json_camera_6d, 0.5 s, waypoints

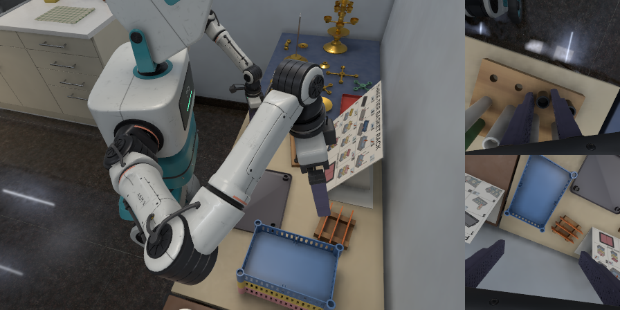R 179 57 643, 31 65 70, 3 -74 68, 128. L 95 -146 1418, 5 68 73, -16 -71 68, 29. Base. Camera 969, -5 -68 -73
{"right": {"position": [0.179, 0.057, 0.643], "rotation": [-0.950, 0.192, 0.247, 0.026, -0.737, 0.675], "gripper": 0.128}, "left": {"position": [0.095, -0.146, 1.418], "rotation": [-0.986, 0.152, -0.072, -0.160, -0.714, 0.681], "gripper": 0.029}, "base": [0.000, 0.000, 0.000]}

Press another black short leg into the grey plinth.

{"right": {"position": [0.179, 0.057, 0.643], "rotation": [-0.950, 0.192, 0.246, 0.026, -0.737, 0.675], "gripper": 0.128}, "left": {"position": [0.095, -0.146, 1.418], "rotation": [-0.986, 0.152, -0.071, -0.160, -0.714, 0.681], "gripper": 0.000}, "base": [0.000, 0.000, 0.000]}
